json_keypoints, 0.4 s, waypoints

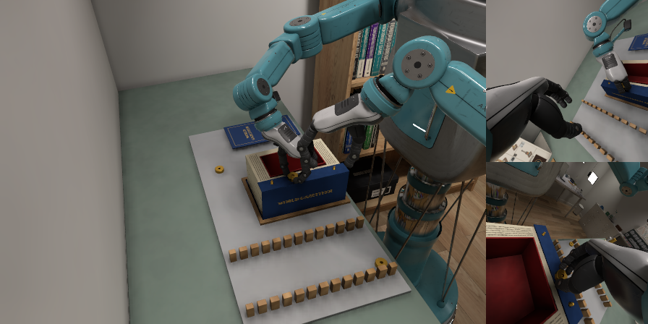R 479 53 131, 0 0 -100, -55 83 0, 19, tips 15 29 125, 25 63 126, 6 62 126. L 482 229 311, 0 0 -100, -90 43 0, 46, tips 15 -16 124, 24 -77 125, 7 -77 125. Base. Camera 756 698 748, -18 -75 -64, -96 28 -5
{"right": {"points": [478.9, 52.8, 250.5, 489.7, 37.0, 130.5, 468.3, 69.2, 130.6], "thumb": [14.9, 29.1, 125.3], "index": [24.9, 63.0, 126.0], "middle": [6.5, 62.5, 125.6]}, "left": {"points": [482.3, 229.4, 431.3, 452.4, 243.2, 311.3, 511.9, 214.9, 311.3], "thumb": [15.0, -16.3, 124.5], "index": [23.8, -77.3, 125.1], "middle": [6.8, -77.1, 125.1]}, "base": [0.0, 0.0, 0.000]}

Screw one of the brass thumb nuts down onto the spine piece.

{"right": {"points": [479.3, 53.4, 249.3, 483.9, 42.4, 129.4, 474.9, 63.0, 129.3], "thumb": [17.3, 49.1, 118.1], "index": [22.6, 55.8, 122.5], "middle": [5.9, 56.5, 121.2]}, "left": {"points": [482.4, 229.8, 431.0, 452.6, 243.4, 311.0, 511.9, 215.2, 311.1], "thumb": [15.0, -16.6, 124.4], "middle": [6.8, -77.1, 125.2]}}
